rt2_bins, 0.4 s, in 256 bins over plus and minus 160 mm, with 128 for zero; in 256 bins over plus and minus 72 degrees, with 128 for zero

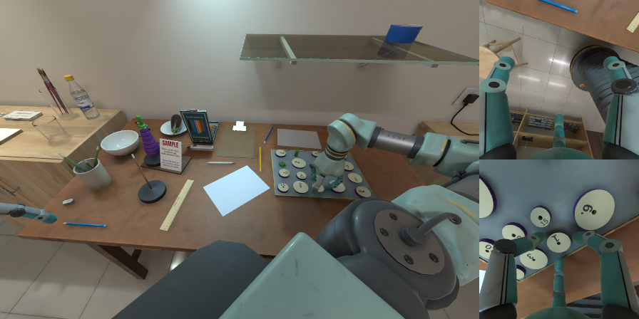R 202 -548 32, 0 0 -100, -93 37 0, 50, tips 0 -33 147, 29 16 146, -29 16 146. L 479 199 211, 0 0 -100, 0 -100 0, 142, tips 0 82 147, 71 -41 147, -71 -41 147. Base. Head -41 43. Camera 86 -56 547, 55 -48 -68, -66 -75 0

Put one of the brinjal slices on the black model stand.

0 128 128 123 128 128 128 164 128 128 128 128 128 128 128 128 128 128 128 128 128 128 128 0 128 128 128 128 128 128 128 128 128 128 128 128 128 128
